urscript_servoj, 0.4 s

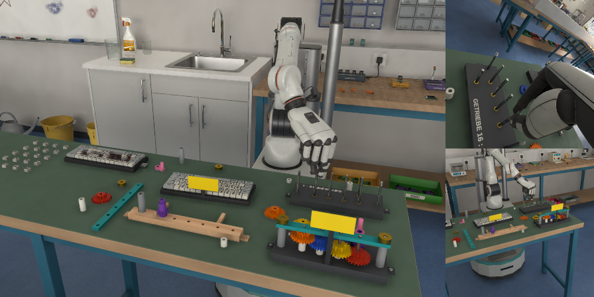R joints -8 -16 123 23 55 -76, 479 177 964, 3 5 -100, 64 77 6, 0, tips 21 55 176, 23 78 178, 9 64 90, -15 61 79, -32 60 72. Torso joints 361. Base. Camera 1560 249 1513, -86 -30 -41, -32 95 0
servoj([-0.1402, -0.2734, 2.1502, 0.3928, 0.9551, -1.3341])
rq_move(255)
set_thumb([0.021, 0.055, 0.176])
set_index([0.023, 0.078, 0.178])
set_middle([0.009, 0.064, 0.090])
set_ring([-0.015, 0.061, 0.079])
set_little([-0.032, 0.060, 0.072])
set_torso([0.361])
set_base([0.000, 0.000, 0.0000])

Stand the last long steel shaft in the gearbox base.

servoj([-0.1355, -0.2672, 2.1677, 0.4242, 0.9366, -1.3572])
set_thumb([0.022, 0.069, 0.172])
set_index([0.025, 0.064, 0.173])
set_little([-0.031, 0.060, 0.073])
set_base([0.000, 0.000, 0.0002])
